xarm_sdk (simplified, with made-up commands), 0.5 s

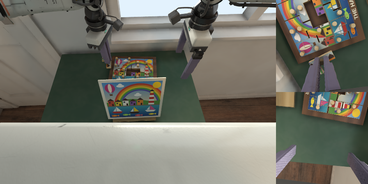R 483 -180 129, 0 0 -100, 100 0 0, 128. L 544 141 78, -1 1 -100, -97 25 1, 10. Base. Head 0 62. Camera 134 0 526, 47 0 -88, 0 -100 0
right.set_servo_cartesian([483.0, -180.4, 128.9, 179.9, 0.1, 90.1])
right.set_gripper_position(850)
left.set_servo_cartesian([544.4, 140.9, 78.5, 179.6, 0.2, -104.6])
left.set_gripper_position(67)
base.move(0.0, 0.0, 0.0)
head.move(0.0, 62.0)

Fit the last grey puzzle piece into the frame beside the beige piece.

right.set_servo_cartesian([484.3, -200.2, 136.5, 179.9, -0.2, 88.1])
left.set_servo_cartesian([531.1, 65.5, 78.2, 179.7, -0.2, -51.3])
left.set_gripper_position(2)
base.move(0.2, 0.0, 0.0)
head.move(-0.1, 61.9)
